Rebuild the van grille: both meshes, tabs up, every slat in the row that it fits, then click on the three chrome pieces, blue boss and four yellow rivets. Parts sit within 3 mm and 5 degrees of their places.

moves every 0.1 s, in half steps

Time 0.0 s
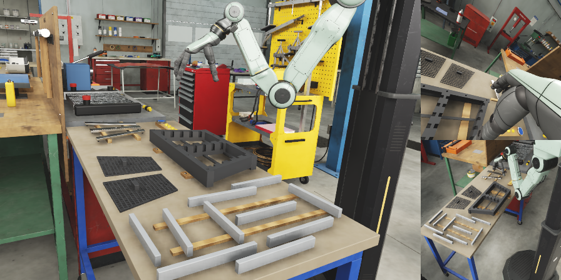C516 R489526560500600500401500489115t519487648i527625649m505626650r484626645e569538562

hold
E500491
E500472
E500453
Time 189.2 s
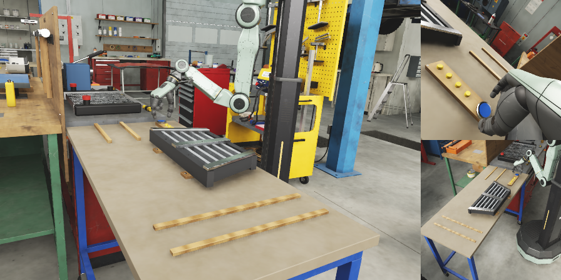C516 R444583651500600500422500437038t520517649i520596650m508552590r487548580e541564663

hold
hold
R500504500
R498522500t500504500i500496500
R496538497500502500500t500505500i500495500
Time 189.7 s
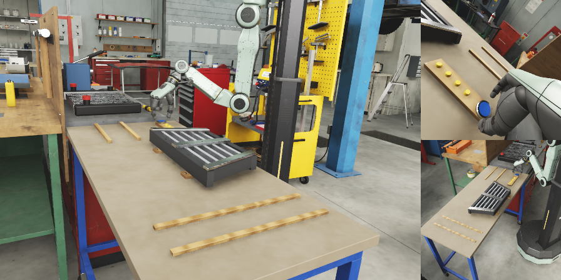C516 R444585651500600500422500437038t520517649i520595650m508552590r487548580e541564663

R498534498
R500520500t500504500i500496500
R500508500500500502500t500504500i500496500
Ri500496500
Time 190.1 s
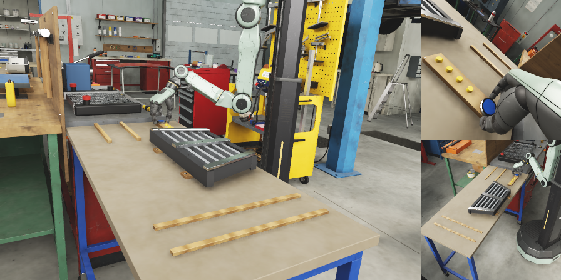C516 R444590651500600500422500437029t520522649i520589650m508552590r487548580e543564662

Rt500499500i500496500
Ri500496500
Ri499500500
Rt500507499i500496499m500500499r500500499
Rt500513498i501491498m500500496r500500496
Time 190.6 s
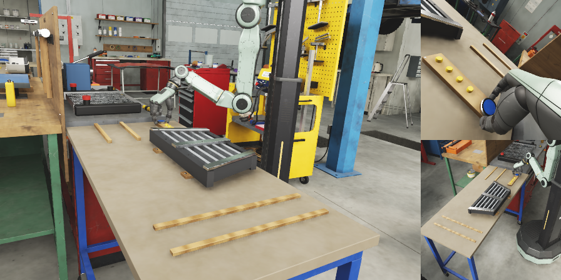C516 R444590651499600500422500437027t520523649i520586649m508552589r487548580e544564662

R500498500t501517497i502486497
R500492500m500500496r500500496
R500484500t501515497i502486497m500500496r500500497
R500466498m500500496r500500497
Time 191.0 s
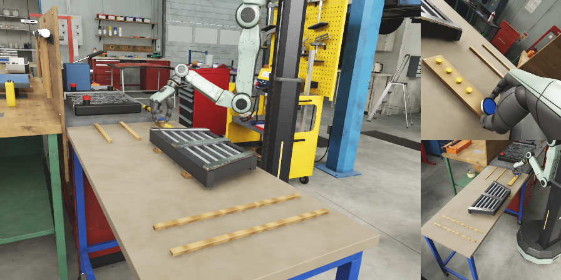C516 R444587651499600500422499438025t520525648i520586649m508552584r487548574e543564662

R505450493500498500500m500500496r500500497
R518450462500490500500m500500496r500500497
R531458430500480498500m500500496r500501497
R541468411500476498500m500500496r500501497
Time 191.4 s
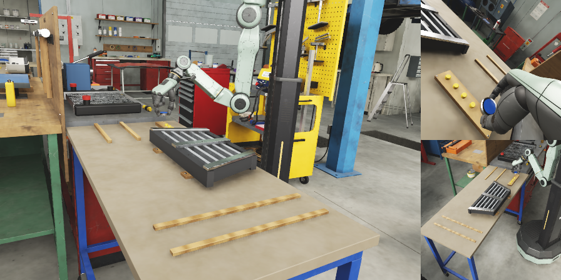C516 R449577640499600501429500430024t520526648i520586649m508552579r487549571e540564663

R543476406498474500500
R544480404498474500500m500501498r499501498
R544478402498474500500
R544480402498474498500
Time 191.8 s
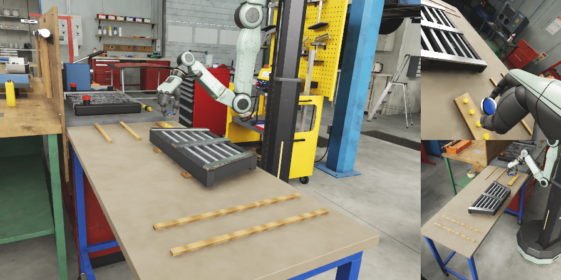C516 R458572619499600501444500417025t520526648i520586649m508553576r486550568e541564662

R544480402498474498500m500501500r500502499
R546482402498472500500
R546482402498472500500
R544484402498474498500
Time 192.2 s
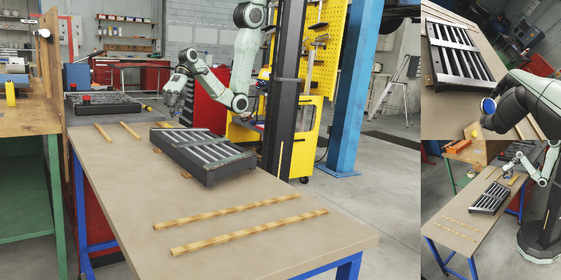C516 R468568597499600501461501408025t520526648i520586649m508554576r486552567e536564659

R544490400498474498500
R544496400496472499500
R546500400496472499500
R546502400498474500500
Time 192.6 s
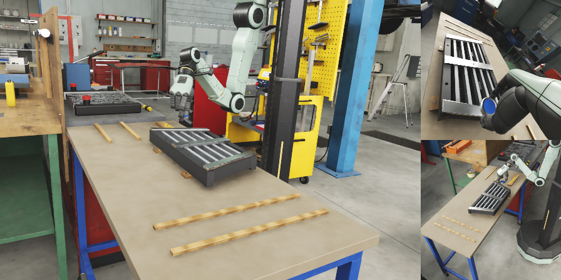C516 R478567575499600501481501402025t520526648i520586649m508554576r486552567e530563652

R546504400498474500500
R544504400498472498500
R544504400498472498500
R544506400498474500500
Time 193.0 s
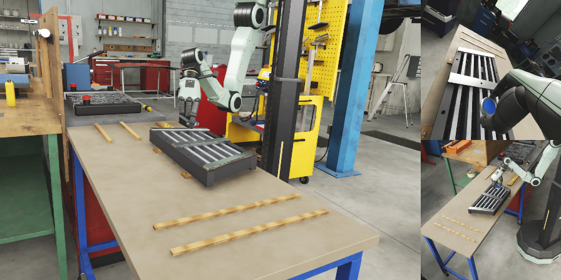C516 R488568553499600501501501400025t520526648i520586649m508554576r486552567e525560640

R544508402496474499500
R540510413496476499500
R533514430498482500500
R519522456498488500500
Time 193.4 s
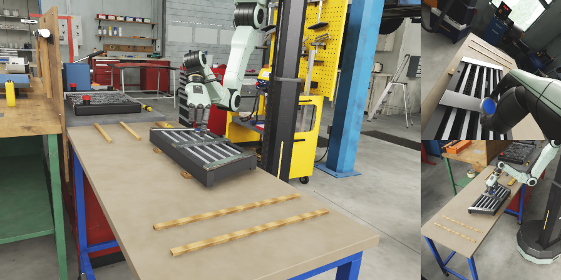C516 R496571536499600501517501402025t520526648i520586649m508554576r486552567e523557629

R509524479
R503516492
hold
hold
hold
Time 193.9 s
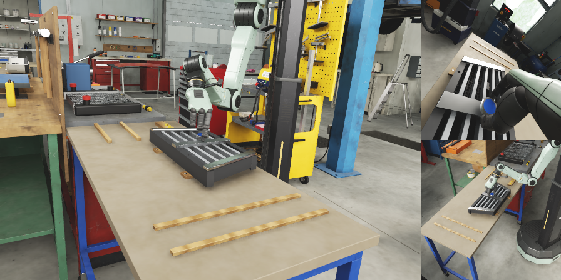C516 R497574534499600500518500402025t520526648i520586649m508554576r486552567e524557629

hold
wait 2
R500502502t502524494i503476494m500500501r500499501
R502504502t503536489i505465488
R502506502i506465488
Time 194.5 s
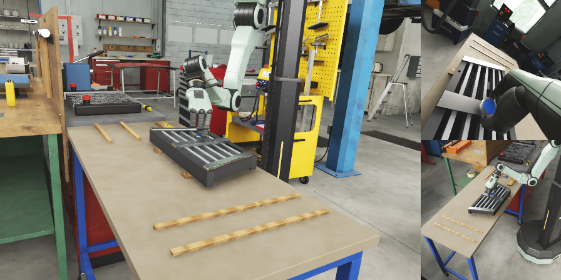C516 R497574534499600500518500402025t520526648i520585649m508554577r486551568e524557629

R500510502t503537489i506464488m500500499r500500499
R500512500
R500512500i506465488
R500508500
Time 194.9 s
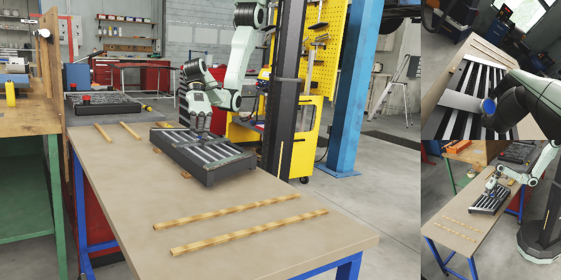C516 R497577534499600500518500402024t520526649i520585649m508554576r486551567e524557630

R500504502
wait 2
R500502500
R500506500
R500514502
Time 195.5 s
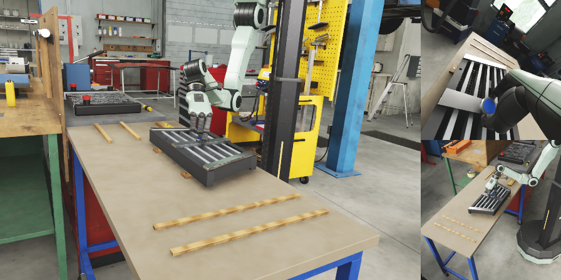C516 R497577534499600499518500402024t520526649i520585649m508554576r486551567e525557631

R500522502
R500530500
R500536500
R500536502
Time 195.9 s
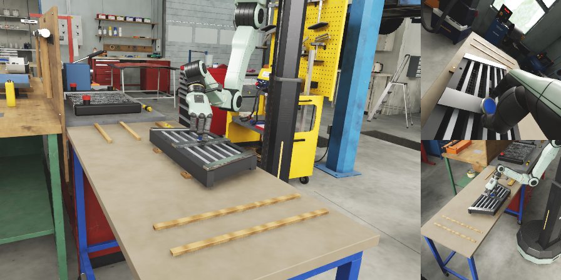C516 R497578534499600498518499402024t520526648i520585649m508554576r486551567e525558631

hold
hold
R500516502t502519496i503482496
R500500502t500501500i500499500
R500498502t500499500i501500500
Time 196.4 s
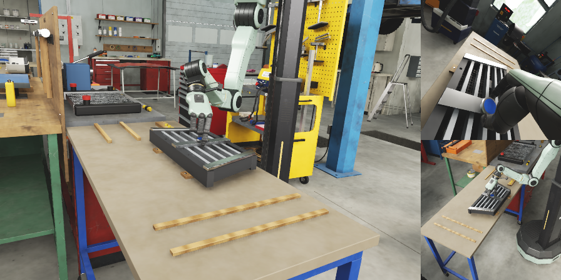C516 R497578534499600500518500402025t520526649i520586649m508554576r486551567e525558631

Ri500500499
R500500502t500500499i500500499
R500498500t500499500i499500500
R500488500t500495500i500503501m500500501r500500501
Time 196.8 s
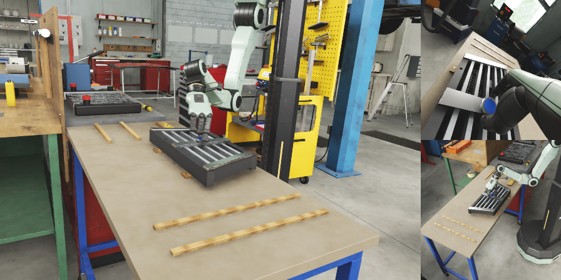C516 R497578534499600500518500402028t520524648i519588649m508554576r486551567e525558631

R500476500t500492500i500508501m500499506r500498506
R500466500t500493500i500509500m500498509r500499506
R500466500i500505500m500498509r500499506
R500478500i500501500m500500507r500499506
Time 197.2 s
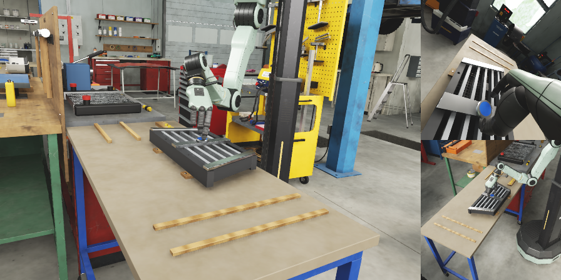C516 R497571534499600500518500402039t519517648i519597650m508552584r486550573e523556629

Ri500499500r500499506
Ri500499500m500501503r500499504
hold
Rr500500501
Rt500497501i500504501
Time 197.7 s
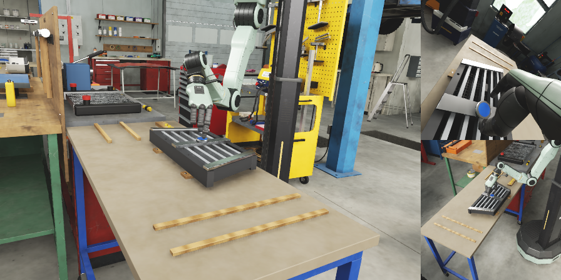C516 R497570534499600500518500402040t520516648i519596650m508553589r486548579e523556628

Rt500489502i500514502
Rt500479501i500523500
Rt500476498i501523497
Rt500483497
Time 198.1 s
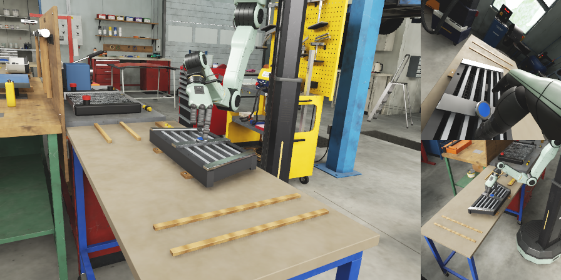C516 R497570534499600500518500402072t519496650i519620650m508553589r486549580e523556628

hold
hold
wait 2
R500498500t500502501i499500500
R500486500t500508501i499497500
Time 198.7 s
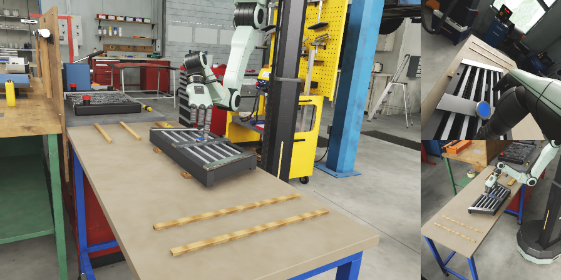C516 R497570534499600500518500402080t519488648i520621650m508553589r486549580e523556628

R497472504t500511501i499494500
R491464519500502500500t500511501i500491500
R483464540498506500500i500490500
R473474567498512500500t500505499i500490500
